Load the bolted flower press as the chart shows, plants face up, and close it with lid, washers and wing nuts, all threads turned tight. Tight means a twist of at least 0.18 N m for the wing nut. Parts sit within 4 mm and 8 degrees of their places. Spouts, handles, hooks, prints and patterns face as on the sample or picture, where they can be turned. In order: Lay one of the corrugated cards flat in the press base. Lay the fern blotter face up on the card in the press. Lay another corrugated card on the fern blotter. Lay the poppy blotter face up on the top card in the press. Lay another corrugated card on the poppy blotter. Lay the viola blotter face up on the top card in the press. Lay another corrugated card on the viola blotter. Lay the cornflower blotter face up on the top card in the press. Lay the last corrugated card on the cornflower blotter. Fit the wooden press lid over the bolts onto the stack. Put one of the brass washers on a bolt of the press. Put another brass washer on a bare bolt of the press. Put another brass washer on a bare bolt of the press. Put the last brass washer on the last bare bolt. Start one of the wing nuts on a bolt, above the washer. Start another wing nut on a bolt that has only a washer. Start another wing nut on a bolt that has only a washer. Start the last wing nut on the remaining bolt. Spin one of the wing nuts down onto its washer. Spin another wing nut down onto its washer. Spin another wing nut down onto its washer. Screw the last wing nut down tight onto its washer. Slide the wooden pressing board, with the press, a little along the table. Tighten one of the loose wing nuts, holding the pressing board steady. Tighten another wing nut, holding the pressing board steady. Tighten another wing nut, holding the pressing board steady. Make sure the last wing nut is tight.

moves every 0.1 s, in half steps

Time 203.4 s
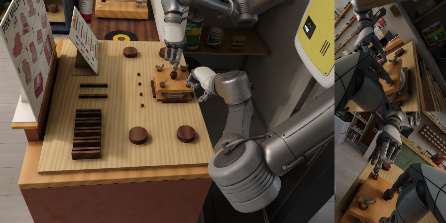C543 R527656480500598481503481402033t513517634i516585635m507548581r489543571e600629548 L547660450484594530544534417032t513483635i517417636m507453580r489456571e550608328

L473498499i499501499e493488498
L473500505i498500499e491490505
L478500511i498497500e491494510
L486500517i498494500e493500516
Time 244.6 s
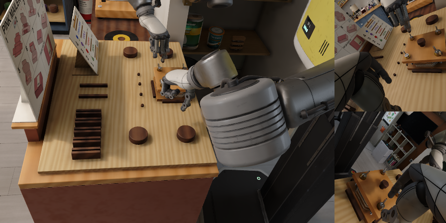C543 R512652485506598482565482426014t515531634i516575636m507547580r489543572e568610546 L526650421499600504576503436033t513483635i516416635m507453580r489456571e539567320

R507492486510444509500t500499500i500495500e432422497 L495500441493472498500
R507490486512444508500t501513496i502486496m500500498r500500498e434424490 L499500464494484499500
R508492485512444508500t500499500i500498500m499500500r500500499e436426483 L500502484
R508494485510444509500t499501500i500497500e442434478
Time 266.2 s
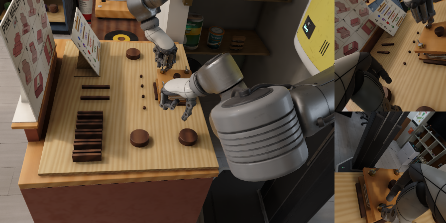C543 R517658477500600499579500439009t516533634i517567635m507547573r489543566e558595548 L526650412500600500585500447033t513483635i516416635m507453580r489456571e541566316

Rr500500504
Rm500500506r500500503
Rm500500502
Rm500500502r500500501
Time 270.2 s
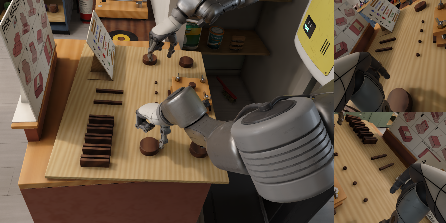C543 R514655490499600501408500461043t512510634i516592636m507547580r489543571e600614561 L509664398500600500566500425053t511497634i516402635m507453580r489456571e546564309

R480514561500560500500t499492500i501509500 L492536491
R481514562500560500500i500505500 L502518499500500500500
R482514559501560502500i500502500 L503504500
R482514559501560502500
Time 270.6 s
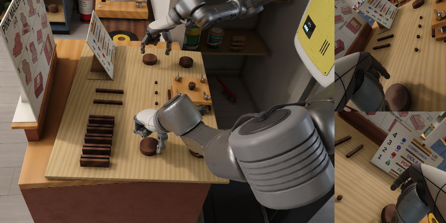C543 R509658503500600500400500505053t511504634i516599636m507547580r489543571e604623555 L509668398500600500565500424053t511497634i516402635m507453580r489456571e547568309

R482514557503558500500
R482524551503552500500
R485534544501544502500
R492536525501526502500
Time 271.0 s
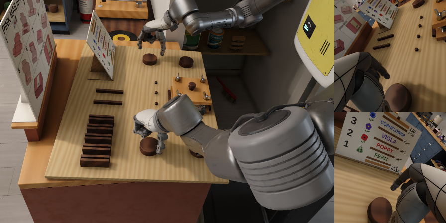C543 R505664514500600500408500540053t511504634i516599636m507547580r489543571e604630548 L509668397500600500565500424053t511497634i516402635m507453580r489456571e547568309

R499532508502510499500
R503518500
hold
R502498499501500502500
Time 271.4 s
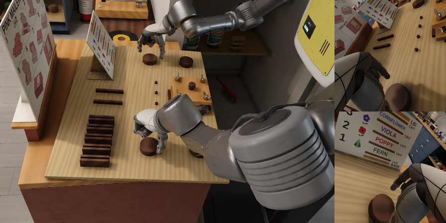C543 R505668514500600500409500542053t511504634i516599636m507547580r489543571e605632546 L509668398500600500565500424053t511497634i516402635m507453580r489456571e547568309

hold
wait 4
R501498502
hold
hold
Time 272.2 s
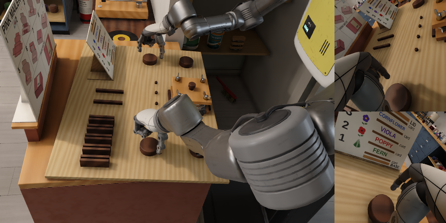C543 R505668514500600501409500542053t511504634i516599636m507547580r489543571e605632546 L509668398500600500565500424053t511497634i516402635m507453580r489456571e547568309

hold
R502506499 L502506499
R502514499 L502514499
R503518497500498500500 L503518497
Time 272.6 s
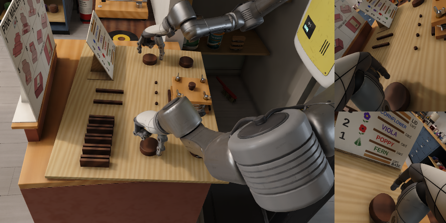C543 R505670514500600501409500542053t511504634i516599636m507547580r489543571e605632545 L509670397500600500565500424053t511497634i516402635m507453580r489456571e547569309

R503520497 L503518497
R502518499497498500500e500500500 L504518499
R502514499e498498501 L504514499
R503508500 L502506499
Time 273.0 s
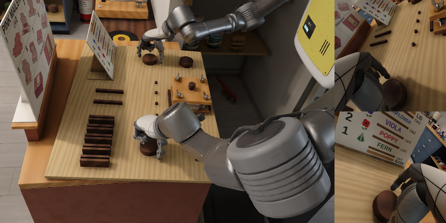C543 R505674514500600500409501541053t511504634i516599636m507547580r489543571e606632545 L509674397500600500566500424053t511497634i516402635m507453580r489456571e547573309

R502502499 L502502499
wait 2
Ri500499500 Lt500498500i500502500
Rt501503500i500496500 L503498500t501495500i500505500
Rt501507500i500492500 Lt501492500i500508500
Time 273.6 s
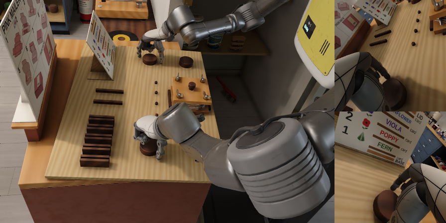C543 R505674514500600500409500541053t511504634i516598636m507547580r489543571e606633545 L509674397500600500565500424052t511496634i516403635m507453580r489456571e548573309

Rt502510500i500490500 Lt502490500i500510500
Rt502510500i500490500 Lt502489500i500511500
Rt502509500i500490500 Lt500499500i500502500
Rt500502500i500499500 Lt500492499i500508499m500500498r500500499
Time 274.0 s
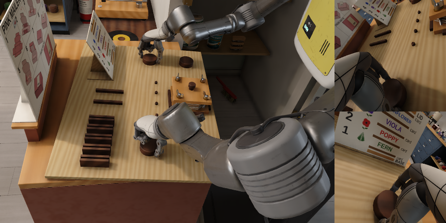C543 R505674514500600500409500541037t513514634i516587636m507547580r489543571e606633545 L509674397500600500565500424037t513486634i516413636m507453580r489456571e548573309

Rt500506499i501492499m500500499r500500499 Lt501483498i502517498m500500496r500500497
Rt501515498i502483498m500500496r500500497 Lt501477496i502522496
Rt501522497i502477496 Lt501478497m500500497r500500497
Rt501521497m500500496r500500497 Lt501476496i502523496m500500497r500500497
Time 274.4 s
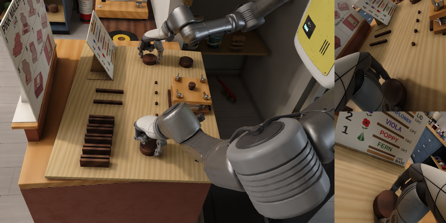C543 R505674514500600500409500541035t513515634i516586636m507547577r489543569e606633545 L509674397500600500565500424034t513484634i517415635m507453576r489456568e548574309

Rt501523496i502476495m500500497r500500497 Lt501476496m500500497r500500497
Rt501523496m500500497r500500497 Lt501476496m500500497r500499497
Rt501523496m500500497r500500497 Lt501476496m500500497r500499497
Rt501523496m500500497r500501497 Lt501476496m500500497r500499497
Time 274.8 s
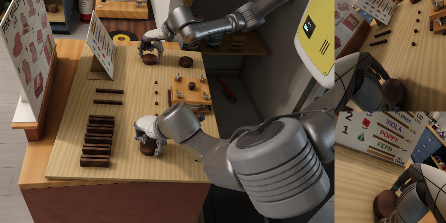C543 R505674514500600500409500541035t513515634i516585635m507547573r489543565e606633545 L509674397500600500565500424034t513484634i517415635m507453572r489455564e548573309

Rt501523496m500500497r500501497 Lt501476496m500500497r500499497
Rt501523496m500500497r500501497 Lt501476496m500499497
R500498500t501523496m500501497r500501498 Lt501476496r500499498
R498498501t501523496 L501498502t501476496m500499498
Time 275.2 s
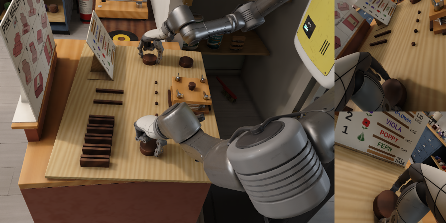C543 R504674514500600500409501541035t513515634i516585635m507548569r489545561e606632545 L509674397500600500565500424035t513484634i517415635m507452568r489454560e548573309

R493498504t501523496m500501498r500502499 L498498504t501477496m500499499
R488498507501498502500t501523496i503477496m500501499 L495498507501498502500t501476496
R482498510t501525496i503479496 L493498511501496502500t501476496
R476496512501496502500t501527496i502482497 L490498513t502475496i502520496
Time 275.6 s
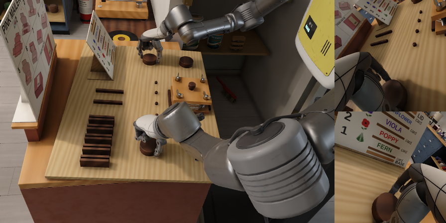C543 R503674515501600500408501540040t512507634i517577635m507549568r489547560e605632545 L509674398500600500567500426037t512488634i517419635m507451567r489454560e547574309

R472498516t502529496i501486497 L487498516500496500500t502474496
R465498521500496503500t503533496i501491498 L485498520t502472496i501516497
R461498525500496503500t503535497i502488497 L482498523501496502500t503471496i501515497
R458498525501494502500t503535497 L481498524501496502500t503471496
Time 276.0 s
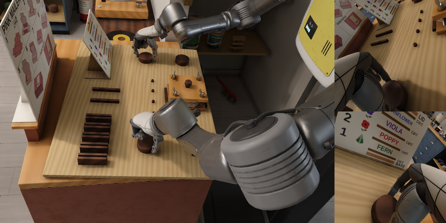C543 R497674517501600500407501537042t511503633i517573634m507549568r489547560e601631546 L506674401500600500569500427037t512489634i517420635m507451567r489454560e545575312

R463498521t503534497 L487498521500496500500t503472496
R464498519500496503500t503535497 L487498521500496500500t503472496
R467496520500494503500t504535496 L488498520501496502500t503472496
R464496522t504537496 L487498521501494502500t503471496
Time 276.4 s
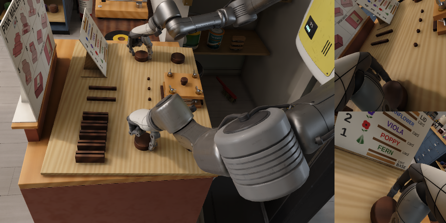C543 R492674520502600500406502534044t510499633i518568633m507549568r489547560e597629546 L504674403500600500571499429038t512490634i517421635m507451567r489454560e543575316

R463496521501496504500t504538497 L485498523t503471496
R461496522501496504500t504541496i500495498 L484498524501496502500t503471496i501514497
R458496522t504543497 L485498523t504470496i501512497
R458496522500498503500t505545497i500499500 L487498521t504469496
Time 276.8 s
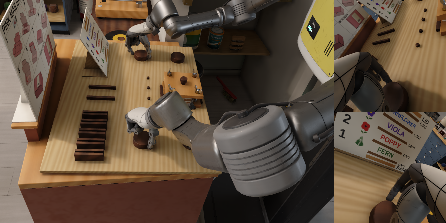C543 R489674521501600500405501532050t509490632i518563631m507549568r489547560e594628546 L502674405500600499572500431039t511493634i517423635m507451567r489454560e542576318

R460496520t505547497 L488498520t504468496
R463496521t505549498 L488498520t505468496
Rt505550499 Lt503467496i501514497
Rt505551499 Lt503467496i501513497
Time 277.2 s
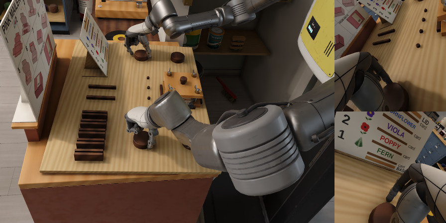C543 R488674521501600500405501532054t508486631i518563632m507549568r489547560e594628546 L502674405500600499572500431040t511495634i517426634m507451567r489454560e541576319

Rt506552499 L490498516502498499500t503466496
Rt506552500 Lt503465496
Rt506552500 Lt503465496
R494506505499500498500t506552500 L494504505499500498500t503465496
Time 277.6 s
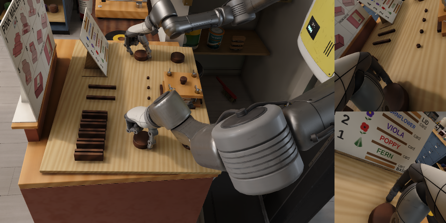C543 R488674521500600500405501533054t508486631i518563632m507549568r489547560e594628546 L502674405500600500572499431040t511495634i517426634m507451567r489454560e541576319

Rt506553500 Lt503465496
Rt505548499 Lt503466496
Rt505546498 Lt503466496
Rt505546498 Lt503467496
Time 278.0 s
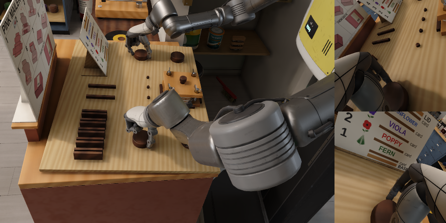C543 R490675521503600499405503533047t509493632i518563632m507549568r489547560e594628546 L501674406501600499572499430040t511493634i517424634m507451567r489454560e541575319

Rt505545498 L498502501500500500500t503468496i501514497
Rt505545498 Lt503469496
Rt504544497 Lt502472497i502518496
Rt504544497 L496502501t502473496
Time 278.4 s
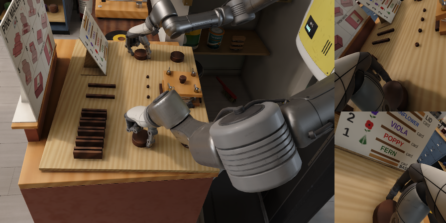C543 R490675521503600499405503532045t510495633i518564632m507549568r489547560e594628546 L502674406501600499571499430038t512490634i518421635m507451567r489454560e541575318

Rt504543497 Lt502473497i502518496
Rt504543497 L498500501500500500500t502474497i501518496
Rt504543497 Lt502474497
Rt504542497 Lt502475496
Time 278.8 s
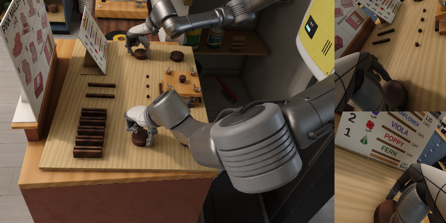C543 R489675521503600499405503532044t510496633i518564632m507549568r489547560e594628546 L502674406500600500571500430037t512488634i518419635m507451567r489454560e542576318

Rt504542497 Lt501476497
Rt504542497 Lt501476497
Rt505552493i501490496 L496502498499498498500t501477497i501519496
R481498503t506554492i502488495 L496504498499496498500t501478497
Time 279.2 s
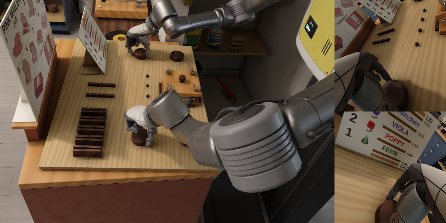C543 R489676521503600499405503532042t510497633i518562631m507549568r489547560e594628546 L501674407500600500571500430037t512488634i518419635m507451567r489454560e541576318

R475496505t506554492 L494504499t501478497
R471494506501498504500t506554492 L494504499499496498500t501478497
R465492508501496504500t506554492 L493504501t501478497
R458492512t506555491 L491504502500494500500t501479497i500519496
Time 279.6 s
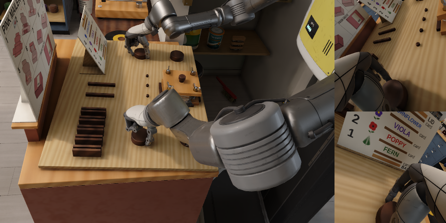C543 R488676521503600499405503531042t510495633i520557629m507549568r489547560e593628546 L501674407500600500572500431037t512488634i518419635m507451567r489454560e541576319

R449490514501498504500t506556492 L490504503t501478497i501520496
R443490516501496504500t506557492i500496499 L489504506499494498500t501478497
R494506502499500498500t507559493i500499500 L494504502499500498500t501478497
Rt507562493 Lt501478497i500521495
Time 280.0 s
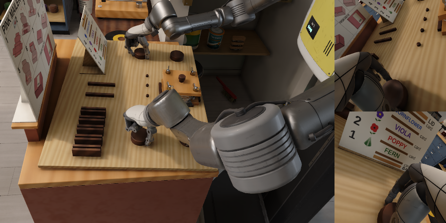C543 R489676520502600499405502531038t510499633i520556629m507549568r489547560e594628545 L501674407500600500573500431037t512488634i519419635m507451567r489454560e541577319

Rt506556492 Lt501478497i500520495
Rt505552492i500497499 L496504498500498500500t501478497
Rt505551492 Lt501478497i500519496
R489502512504498505500t504546494i500501500 Lt501475496i500525494
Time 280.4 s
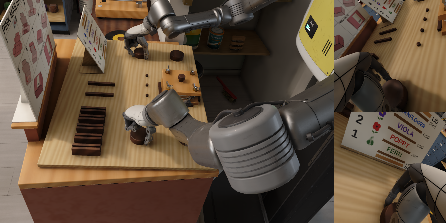C543 R488676520505600498405505531033t511502633i520553628m507549568r489547560e592628545 L500674408500600501573500431036t512487634i519418635m507451567r489454560e541577319

R493498511504498507500t503535497i498513504m500499503r500499503 Lt501475496i500527493
R499496511503496510500t501514500i497532507m500499504r500499506 Lt501475496i500524494
R503494513503496510500t500502500i497540506m500500508r500497509 Lt501476497i501523495
R507494515504496507500t500501500i498537503m500500507r500498508 Lt501477497
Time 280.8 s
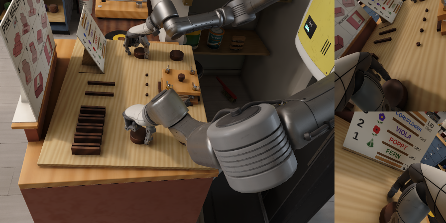C543 R489675521499600500405499530047t511502634i517584636m507548574r489544568e596628546 L500674408500600501572500431036t513486634i518417635m507451567r489454560e541577319

R513498518i498532499m499500507 Lt501477497i501522495
R515498518503498500500i499518497m499499505 Lt501477497
R516496513t501505500i500501500 Lt501477497i501523495
R516496510i501492502m500500501 Lt501476496i501524494
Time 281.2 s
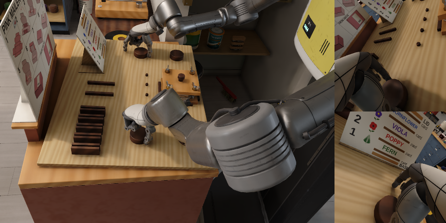C543 R491675524499600501404499530059t511502633i516607634m506547580r489544571e599628548 L500674408500600501573500431036t512487634i518418635m507451567r489454560e541577319

R514496507t501505501 Lt501476496
R511496504i500495501 Lt501476496
Rt500500501 Lt501476496
Rt500498500 Lt501475496
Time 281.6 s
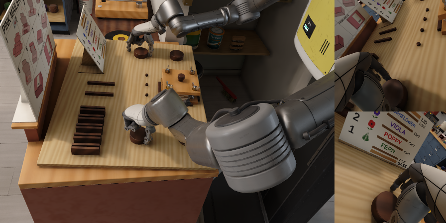C543 R493675525499600501404499529051t511506634i516598636m506547580r489544571e601627550 L500674408500600501573500431036t512487634i519418635m507451567r489454560e542577319

Lt501475496
Lt501475496
Lt501475496
Lt501475496
R503498497 Lt501475496
Lt501475496
R503498497 Lt501475496
Lt501475496
Lt501475496
Ri500501500 Lt501475496
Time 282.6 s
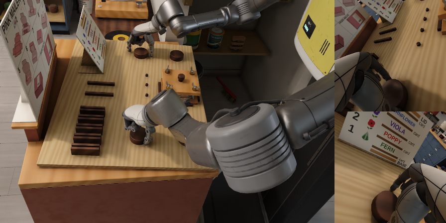C543 R494675525499600501404499529052t511504634i516598636m506547580r489544571e602627550 L500674408500600500573500431036t512487634i519418635m507451567r489454560e542576318

R505496493t501503500i500498500 Lt501475496i501525494
R509494490499498498500t501506500i500494500 Lt501475496
R508494491t502509500i500491500 Lt501475496
Rt502510500i500490500 Lt501475496i500524494
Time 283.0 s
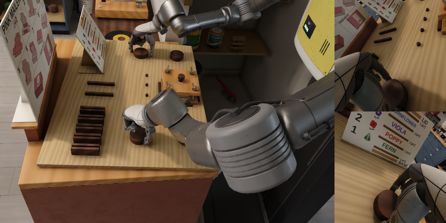C543 R495674524500600500404499528044t512510634i516592636m506547580r489544571e602627550 L500674407500600500573500431036t512487634i519418635m507451567r489454560e542576318

Rt502510500i500490500 Lt501475496
R502498499t500501500i500499500 Lt501475496
Rt500511499i501489499m500500498r500500498 Lt501475496i501523495
Rt501525495i502475495m500500496r500500497 Lt501475496
Rt503535491i504466491r500500497 Lt501476496
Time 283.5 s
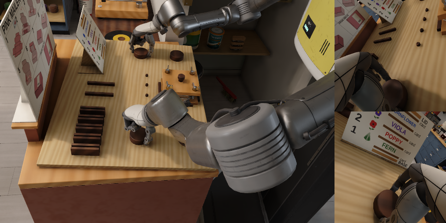C543 R495674524500600500404500528034t513516634i516586636m506547577r489544569e602627550 L500674408500600500572500431036t512487634i518418635m507451567r489454560e542576319

Rt502534492m500500497r500500497 Lt501476496
R502494499t503536490i504464490m500500497r500500497 Lt501476496
R500492497t503536490m501500497r500500497 Lt501476497i502524495
R500488497500500500500t503536490m501500497r500501497 Lt501475496i502525494
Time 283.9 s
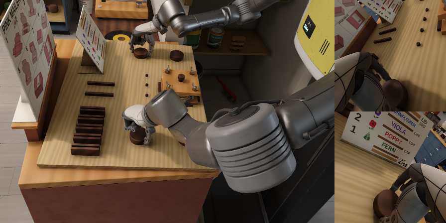C543 R495674524500600500404500529033t513517634i518585636m507547574r489544566e602627550 L500674408500600500572500431036t512487634i518418635m507451567r489454560e542576318

R500486497t503535491i503465491m500500497r500501497 Lt501475496
R502482499t503533491i503466491m500500497r500501497 Lt501475496
R502480499t503532492i502469492m500500497r500501497 Lt501474496
R500478497t502529493i501471493m500501497 Lt501474496
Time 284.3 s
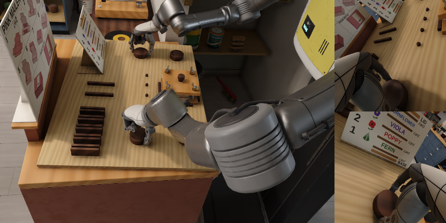C543 R495673524500600500404500529034t513517634i517585636m507547570r489545561e602627550 L500674408500600500573500431037t512488634i518419635m507451567r489454560e542576318

R500476497t502528494i501472494r500501498 Lt501474496
R502480499t502527494i502473494 Lt501474496i501524494
Rt502526495i502474495 Lt501474496i501523494
R502478499t502525495i502475495 Lt501474496i501524494
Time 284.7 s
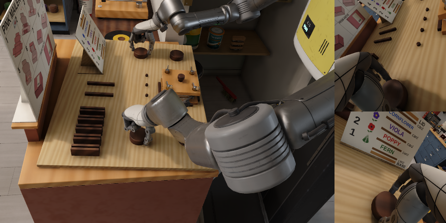C543 R495672524500600500404500528035t513516634i517585636m507548568r489546560e602627551 L500674407500600500573500431037t512488634i518419635m507451567r489454560e542576318

Rt502525495 Lt501474496
Rt503527495i502476495 Lt501474496
R505512496t497487503i498515504m500499512r500497511 Lt501474496i501523494
R503512497 Lt501474496
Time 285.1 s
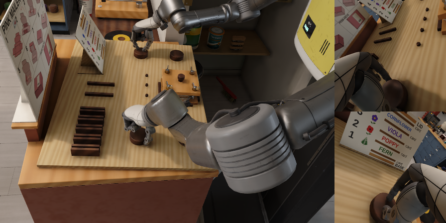C543 R495670524499600500404499528003t517538631i518565633m507547571r489545562e602626551 L500674407500600500573500431037t512488634i518419635m507451567r489454560e542577318

Rt497483503i498516503 Lt501474496i501524494
R502502499500500500500t498487501i499512501r500500503 L502500499500500500500t501474496
Rt498490501i499509501 Lt501474496i501523494
Rt499495500i500504500 Lt501474496i502525494
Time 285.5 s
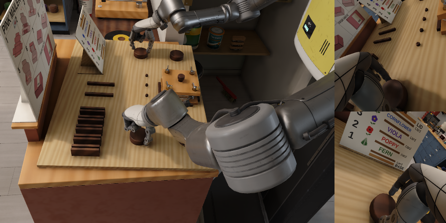C543 R494670524499600500404499528031t513518634i516584636m507547580r489543571e601626551 L500674407500600500572500431037t512488634i518419635m507451567r489454560e542576319

Rt500500501i500499500 Lt501474496
Rt500502500i500497500 Lt500474496
Rt500497500i500501500 Lt501474496
Rt499493499i500506499 Lt501473496i501526493
Rt498488499i500511499 Lt501473496
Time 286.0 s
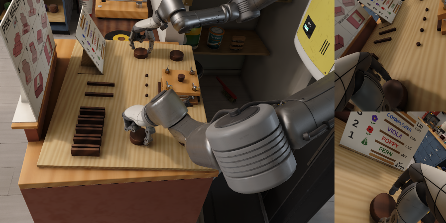C543 R495670524499600500404499528037t513514634i516586635m507547580r489543571e602626551 L500674407500600500572500431036t512488634i518419635m507451567r489454560e542576318

Rt498489500i500512500 Lt501473496
Rt499494500 Lt501473496i501524494
R502496499i500503500 Lt501474496
Lt501474496
Lt501474496
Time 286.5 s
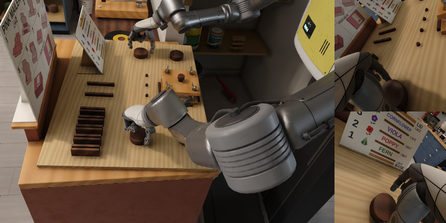C543 R495670524499600500404499528050t511506634i516596635m507547580r489543571e602626551 L500674407500600500572500431037t512488634i518419635m507451567r489454560e542576318

Lt501474496
Lt501474496
Lt500474496i501523494
Lt500475496
R502500499500498500500 Lt500475496
R504506499500494500500 Lt500475497i502523495
R504512499500490500500 Lt500475497
R504514499500488500500 Lt500474496i502524494
